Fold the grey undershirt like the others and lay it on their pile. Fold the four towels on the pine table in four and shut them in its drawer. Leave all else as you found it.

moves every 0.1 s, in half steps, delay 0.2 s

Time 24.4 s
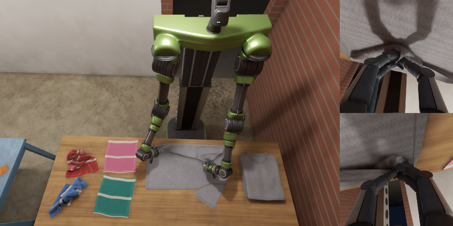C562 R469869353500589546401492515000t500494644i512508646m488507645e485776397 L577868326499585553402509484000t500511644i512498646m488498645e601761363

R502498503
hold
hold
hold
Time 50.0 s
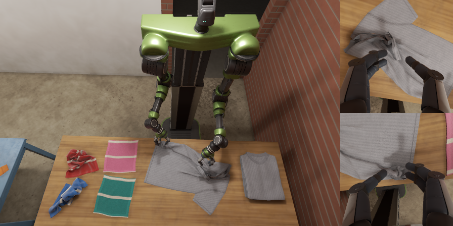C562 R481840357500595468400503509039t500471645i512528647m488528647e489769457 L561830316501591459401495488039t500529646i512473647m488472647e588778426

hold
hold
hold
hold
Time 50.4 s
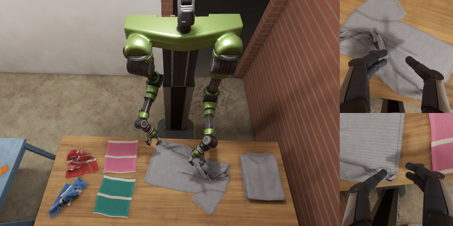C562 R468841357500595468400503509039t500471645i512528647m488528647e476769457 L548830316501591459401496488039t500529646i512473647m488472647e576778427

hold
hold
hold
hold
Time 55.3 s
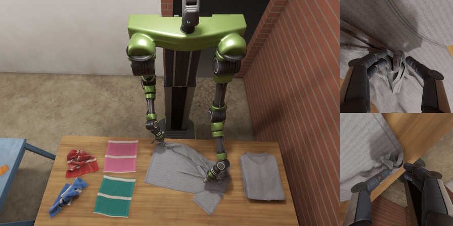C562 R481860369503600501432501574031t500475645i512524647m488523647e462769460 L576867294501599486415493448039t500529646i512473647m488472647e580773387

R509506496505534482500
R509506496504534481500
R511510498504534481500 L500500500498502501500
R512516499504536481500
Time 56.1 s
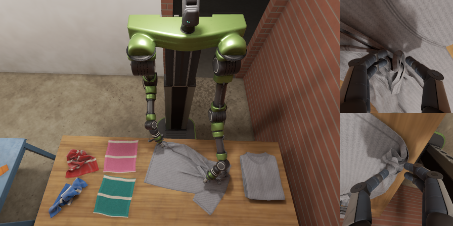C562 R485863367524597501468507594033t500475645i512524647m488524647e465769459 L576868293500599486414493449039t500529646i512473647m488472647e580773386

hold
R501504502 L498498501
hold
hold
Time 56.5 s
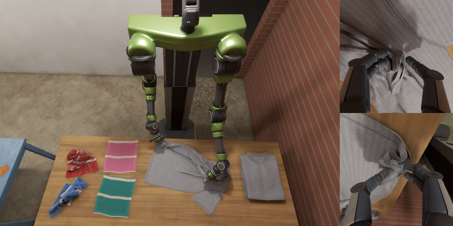C562 R486868367528596500477507597033t500475645i512524647m488524647e464770457 L575868293500599486414493449039t500529646i512473647m488472647e580773386

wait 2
Rt500505500i500495500m500495500 Lt500495500i500506500m500506500
hold
Ri500495500m500495500 Lt500495500
Rt500505500i500495500m500495500 Lt500495500i500506500m500506500
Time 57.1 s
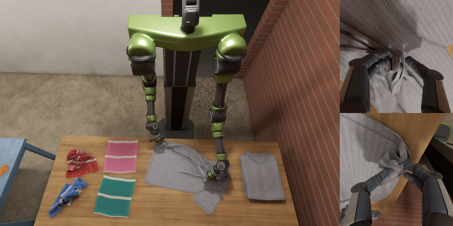C562 R486868367528596500477507597029t500477645i512523647m488522647e463770457 L575868293500599486414493449035t500527646i512475647m488475647e580773386

Ri500495500m500495500 Lt500495500i500506500m500506500
Rt500505500i500495500m500495500 Lt500495500i500506500m500506500
Rt500505500i500495500m500495500 Lt500495500i500506500m500506500
Rt500505500i500495500m500495500 Lt500495500i500506500m500506500
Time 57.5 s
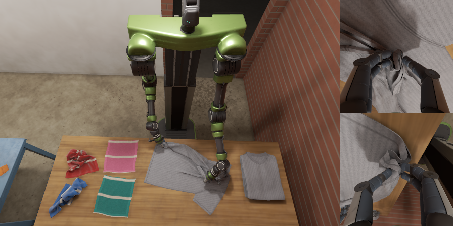C562 R486868367528596500477507597018t500482645i512517647m488517647e463770457 L575868293500599486414493449022t500521646i512482647m488481647e580773386

Rt500505500i500495500m500495500 Lt500495500i500506500m500506500
Rt500505500i500495500m500495500 Lt500495500i500506500m500506500
Rt500505500i500495500m500495500 Lt500495500i500506500m500507500
Rt500505500i500495500m500494500 Lt500495500i500506499m500507499
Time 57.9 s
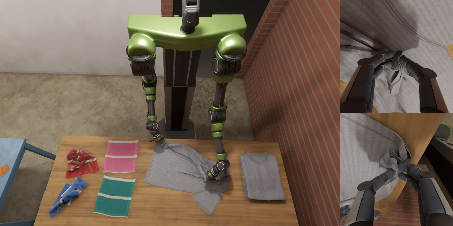C562 R486868367528596500477507597007t500488645i512511647m488511647e463770457 L575868293500599486414493449010t500515646i512488647m488487647e580773386

Rt500505500i500495500m500494500 Lt500495500i500506499m500507499
Rt500505500i500494500m500494500 Lt500494500i500506500m500507499
Rt500506500i500494500m500493499 Lt500493499i500506500m500507499
Rt500503499i500497499m500495498 Lt500498499i500507499m500508499
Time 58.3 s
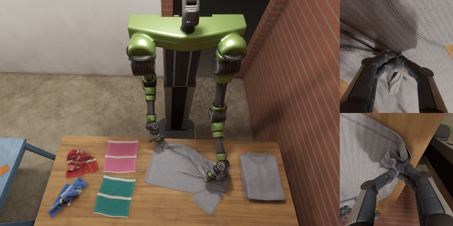C562 R486868367528596500477507597000t500491646i512507647m488507648e463770457 L575868293500599486414493449002t500511646i512493647m488492648e580773386

Rt500514493i500489495m500487494 Lt500486494i500511495m500512495
Rt500525486i500481490m500478489 Lt500476487i500519490m500520490
Rt500531481i500476487m500473486 Lt500468481i500524486m500525485
hold
Rt500529482m500474486 Li500523487
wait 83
R496492498501498502500 L501490504501498502500
R493484493502494503500 L502478506501496502500
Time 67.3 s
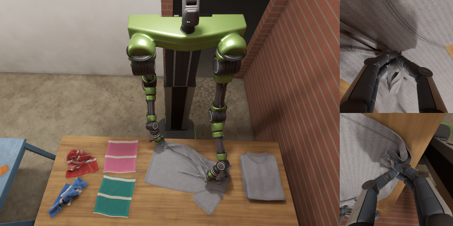C562 R486868367528596500477507597000t500493646i512504647m488506648e463770457 L575868293500599486414493449000t500510646i512496647m488495648e580773386

R488474486502492506500 L503466508501494502500
R486468483502490506500 L504456507500494500500
R484462480502488506500 L504448509500494500500
R480458475503486508500 L505440511500492500500
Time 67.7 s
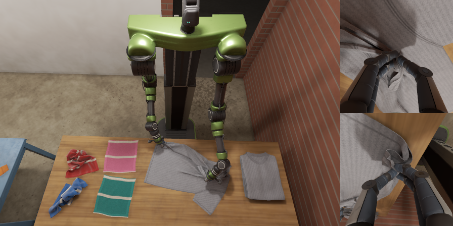C562 R485865366526597502473505596000t500493646i512504647m488506648e464770457 L576864294500599486415492447000t500510646i512496647m488495648e580773388

R477452470501486509500 L506430513499488503500
R472448466501488509500 L508424516498486504500
R468446464497490507500 L507420522495484503500
R466446465497492507500 L508420523495482503500
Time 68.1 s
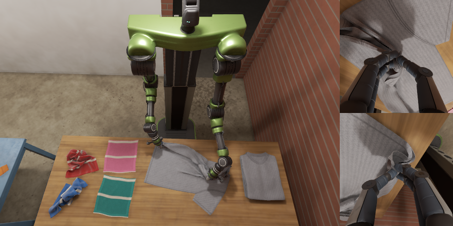C562 R481858361521598505466503594000t500493646i512504647m488506648e466771455 L577854296500599486418492443000t500510646i512496647m488495648e579775394

R465446463496492505500 L508420526493480504500
R465446463496492505500 L509420528493480504500
R464448461496492505500 L510422529492480503500
R465448463497494507500 L509420528492480503500
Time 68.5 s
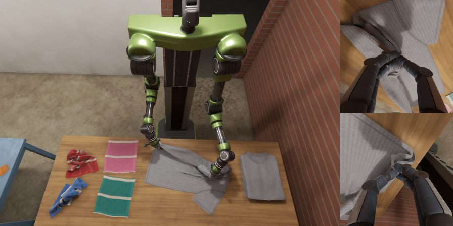C562 R475849355517598504461503592000t500493646i512504647m488506648e469772452 L578840299499598483425488435000t500510646i512496647m488495648e578777404

R464448461497494507500 L510420525493480504500
R465446463496494505500 L508420523493480504500
R467446462496492505500 L509420520493480504500
R470446463496492505500 L508420516492480503500
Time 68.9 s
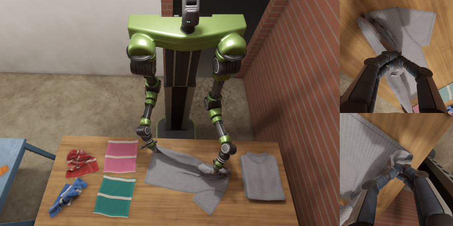C562 R469841348514599503457504590000t500493646i512504647m488506648e470774447 L580827303499598478434483427000t500510646i512496647m488495648e576778413

R471446461494494506500 L508420512492482503500
R473446463492498506500 L507420507492486503500
R473446463491500504500 L507420503491490504500
R475444464489502502500 L506418501488490503500
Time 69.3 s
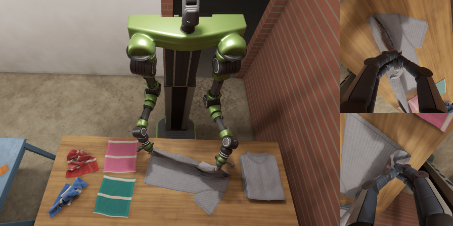C562 R464831341511599500454505588000t500493646i512504647m488506648e471775441 L581813306500597474443478421000t500510646i512496647m488495648e576779417

R476444461487504502500 L506418501488492503500m500523487
R476444461487506502500 L506418501488492503500
R477444462487506502500 L506418498488492503500
R479442461487504502500 L505418497488490503500
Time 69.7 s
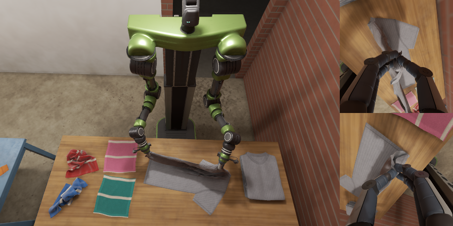C562 R460822334509599493455510589000t500493646i512504647m488506648e470776436 L582799305499595468448472420000t500510646i512496647m488495648e575779418

R480442460487504502500 L506418494488490503500
R480442460487504502500 L504418492489492502500
R483446464488506501500 L503422491489492502500
R485450467488504501500 L503428491489492502500
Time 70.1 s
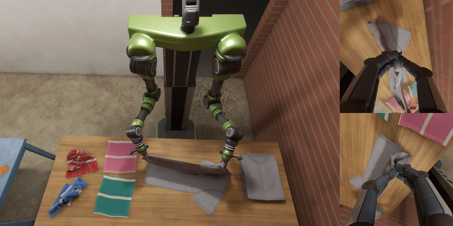C562 R456813327508599486457516589000t500493646i512504647m488506648e469777432 L583786304499592461453465419000t500510646i512496647m488495648e576779417

R487456470490504500500 L503438491491494504500
R489462476491502501500 L503444491492494503500
R492468481493502500500 L502454492494496502500
R493474486494502502500 L501464494496496501500
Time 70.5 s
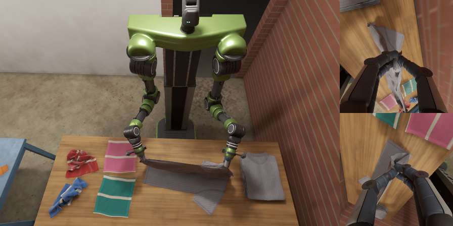C562 R454804321507598479460522589000t500493646i512504647m488506648e468778427 L584774302500590456456460419000t500510646i512496647m488495648e577778412

R496484491 L501476497
hold
hold
hold
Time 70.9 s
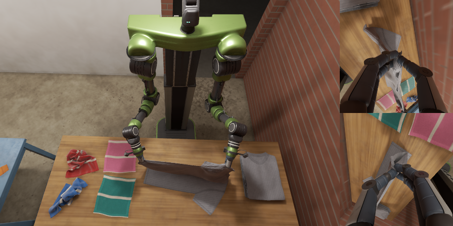C562 R452800318507597476460524588000t500493646i512504647m488505648e467778425 L584768301500589454458458419000t500510646i512496647m488495648e577778409

hold
hold
hold
hold
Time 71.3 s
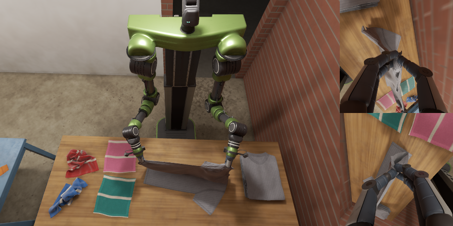C562 R453800318507597476460524588000t500493646i512504647m488505648e467778424 L584768301500589454458458419000t500510646i512496647m488495648e577778408

hold
hold
hold
hold
hold
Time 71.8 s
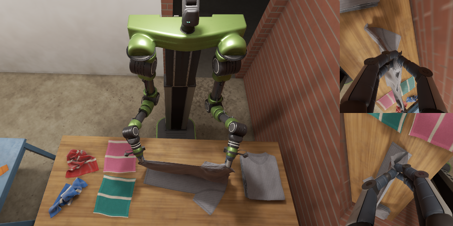C562 R452800318507597476460524588000t500493646i512504647m488505648e467778424 L584768301500589454458458419000t500510646i512496647m488495648e577778408

hold
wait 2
R498488501497500499500 L500494500498500501500
R497474499496500501500 L501488497
R496458493493502500500 L501482494496500501500
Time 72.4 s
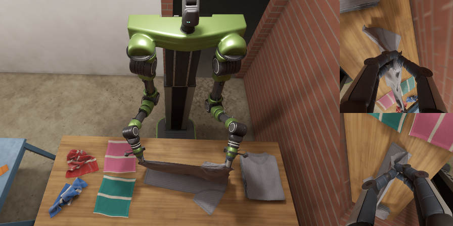C562 R452800318507597476460524588000t500493646i512504647m488505648e467778424 L584768301500589454458458419000t500510646i512496647m488495648e577778408

R496446491490502500500 L502478492
R494436485490502500500 L500474490494500499500
R495428482488500501500 L499468488494500499500
R493422476486500500500 L499466488494500499500
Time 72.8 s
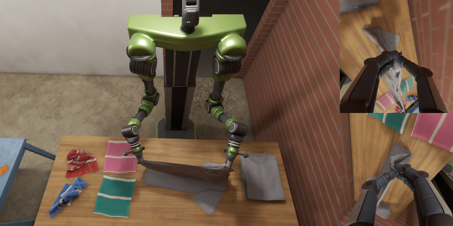C562 R452795316506596473461528588000t500493646i512504647m488505648e467778423 L584766300500588452458457420000t500510646i512496647m488495648e578778407

R493420471486500500500 L500464486494500502500
R493422468486502500500 L500464486494500502500
R494424466486502500500 L500464486493500500500
R495428465484502498500 L500462483
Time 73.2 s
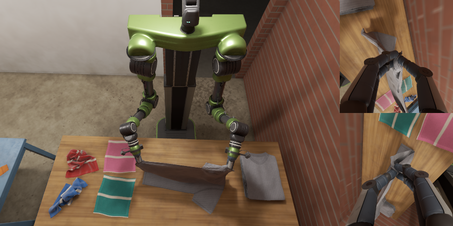C562 R451782312506594466461534586000t500493646i512504647m488505648e465779418 L584761297500586450458454422000t500510646i512496647m488495648e578777403

R496432462484500498500 L500462483494500499500
R496436462483500500500 L500464483493500500500
R496438459484502501500 L500464486
R497444456484502501500 L500464486493500500500
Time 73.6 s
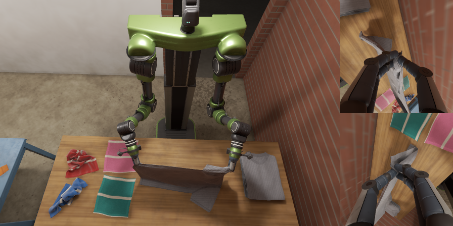C562 R450770305507590458462541583000t500493646i512504647m488505648e462778410 L584755294500585447458452423000t500510646i512496647m488495647e579776397

R497446453486502500500 L500462486
R500450450486500500500 L502464484493498500500
R500452447487500499500 L502464484493498500500
R501456441487500499500 L502466484491500501500
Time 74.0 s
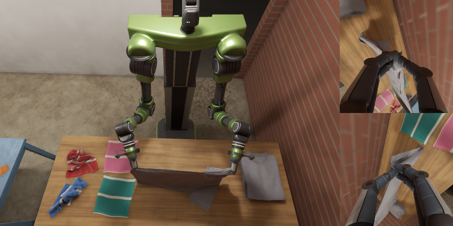C562 R450760297506586450462549579000t500493646i512504647m488505648e460777402 L584749290500583444458449425000t500510646i512496647m488495647e580775393

R499456438486502500500 L502464484490500500500
R498458433486502500500 L500464483490500500500
R499460431486502500500 L500464483490500500500
R499464428486500500500 L500466486490500500500
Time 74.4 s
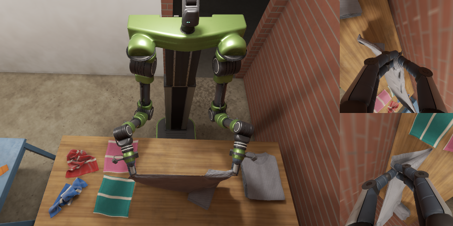C562 R450753287506582444463554575000t500493646i512504647m488505648e457775393 L584743287500580440458446427000t500510646i512496647m488496647e581773388

R499468428488500501500 L500468486490500500500
R500474432488502501500 L501472487491500501500
R501478441490502500500 L501474487493500500500
R501484451490502500500 L502478492494500502500
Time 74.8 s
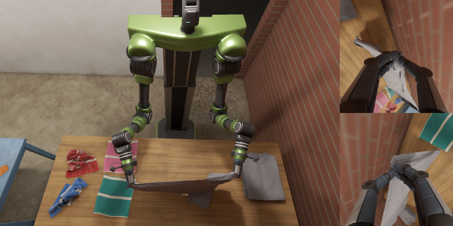C562 R449746274506578437463560571000t500493646i512504647m488505648e456772384 L584737284500577436458442430000t500510646i512496647m488496647e581772385

R500486464 L501482494496500501500
R500492478496500501500
hold
hold
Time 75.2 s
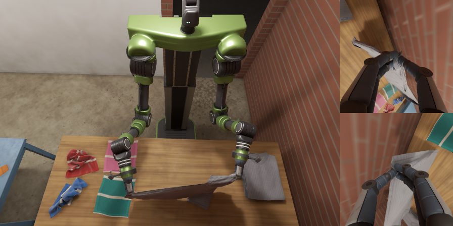C562 R450743264505575434464563568000t500493646i512504647m488505648e455769378 L584734281500575433458439432000t500510646i512496647m488496647e582771382

hold
hold
hold
R498496504
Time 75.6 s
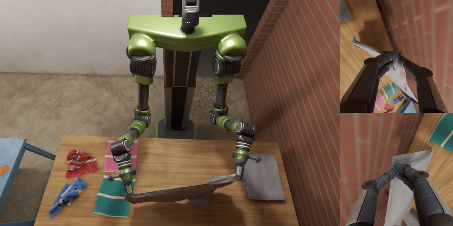C562 R450743263505574433464564568000t500493646i512504647m488505648e455769377 L584733281500574433458439433000t500510646i512496647m488496647e582771382

hold
hold
hold
hold
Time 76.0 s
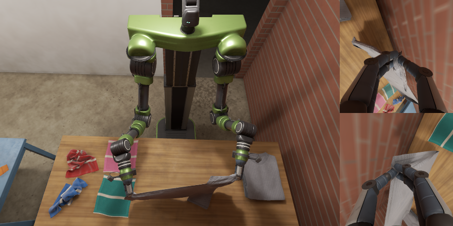C562 R449743263505574433464564568000t500493646i512504647m488505648e455769377 L584733281500574433458439433000t500510646i512496647m488496647e582771382

hold
hold
hold
hold
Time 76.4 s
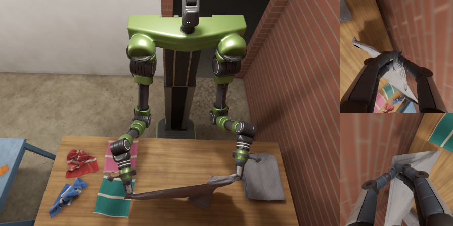C562 R449743263505574433464564568000t500493646i512504647m488505648e455769377 L584733281500574433458439433000t500510646i512496647m488496647e582771382

hold
hold
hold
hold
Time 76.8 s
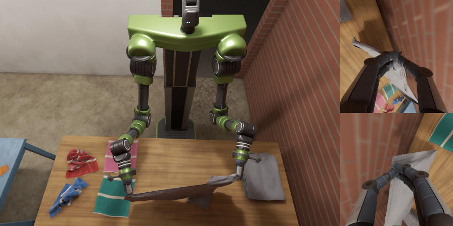C562 R449743263505574433464564568000t500493646i512504647m488505648e455769377 L584733281500574433458439433000t500510646i512496647m488496647e582771382

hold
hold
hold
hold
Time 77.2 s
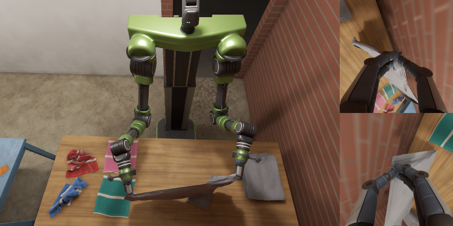C562 R449743263505574433464564568000t500493646i512504647m488505648e455769377 L584733281500574433458439433000t500510646i512496647m488496647e582771382

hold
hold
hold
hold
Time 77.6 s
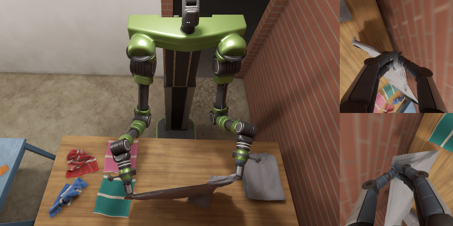C562 R449743263505574433464564568000t500493646i512504647m488505648e455769377 L584733281500574433458439433000t500510646i512496647m488496647e582771382

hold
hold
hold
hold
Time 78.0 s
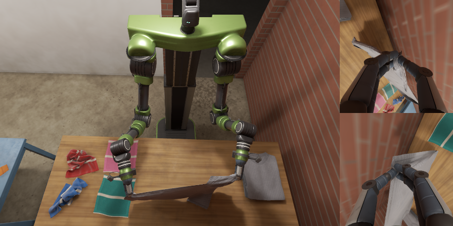C562 R449743263505574433464564568000t500493646i512504647m488505648e455769377 L584733281500574433458439433000t500510646i512496647m488496647e582771382

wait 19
R502506503 L500488500497500499500
R503514505503500501500 L501478497
R505524504506500501500 L500466493496500501500
R506528506507500500500 L500464493496500501500
R507534507507500500500 L500464493494500499500
R507536510509500499500 L499468496494500499500
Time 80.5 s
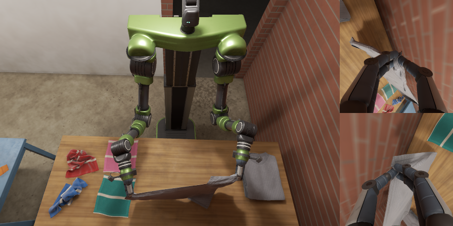C562 R450745263505575434463563569000t500493646i512504647m488505648e455769377 L584730280500573432458438433000t500510646i512496647m488496647e582770380

R506540513510498500500 L500476500
R506542515510498500500 L501488504
R505544518510498500500 L502504513503500501500
R504544524510500500500 L500520522507500500500
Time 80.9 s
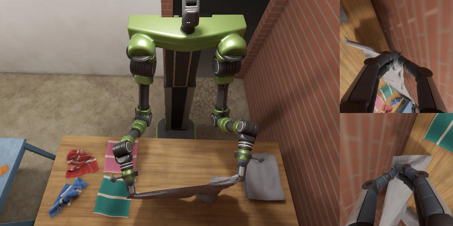C562 R451751264506578438463559572000t500493646i512504647m488505648e456770379 L584725279500572430458437435000t500510646i512496647m488496647e583768376

R502544535512500499500 L501538533510500500500
R503544547512500499500 L500550543512500499500
R501546555513500501500 L500556550513500501500
R503544561513498501500 L500556553513500501500
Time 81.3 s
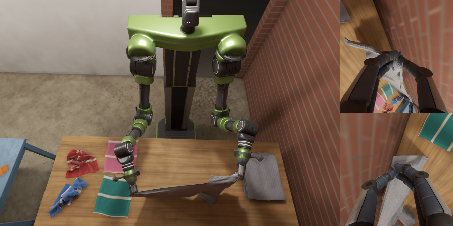C562 R452759268506582443463555575000t500493646i512504647m488505648e457772383 L584728281500574432458439433000t500510646i512496647m488496647e583769378

R501544562513498501500 L500552550513500501500
R501544562512498499500 L501548548513502498500
R500546558513500501500 L500544546513502498500
R499546556514500500500 L500542546516502499500
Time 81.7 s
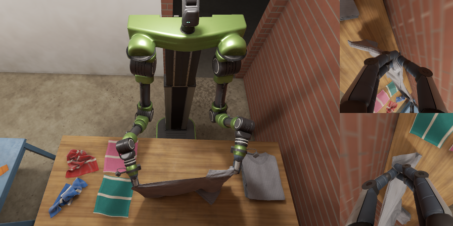C562 R452767278506586449462549579000t500493646i512504647m488505648e459774391 L584738290500578438458444429000t500510646i512496647m488496647e581773387

R501544555514498500500 L500542546516502499500
R499544556514498500500 L500542546516502499500
R501544555514498500500 L501542548514504500500
R499544556516498502500 L501540548514504500500
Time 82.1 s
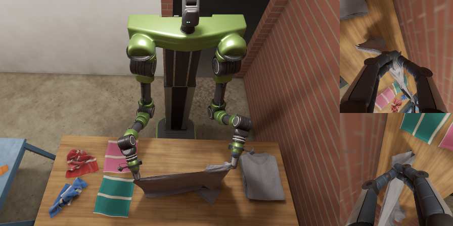C562 R452775287506590456462543582000t500493646i512504647m488505648e460776399 L584746297500583445457450425000t500510646i512496647m488496647e580775394

R499544556516498502500 L502542549514502500500
R499544556516498502500 L501540548513502498500
R499544556514498500500 L499540549515502497500
R499544556514498500500 L499540549515504497500
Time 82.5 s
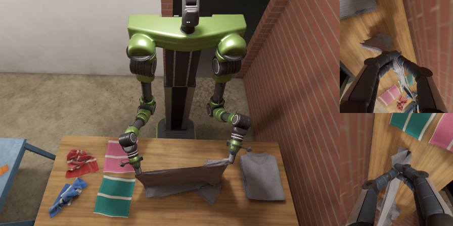C562 R452783296506593464461535585000t500493646i512504647m488505648e462778405 L584753305500588452455457422000t500510646i512496647m488496647e579777401

R500544558514498500500 L499540549516502499500
R500544558516498502500 L499542549514502500500
R500544558516498502500 L501540548514502500500
R499544556516496502500 L501540548514504500500
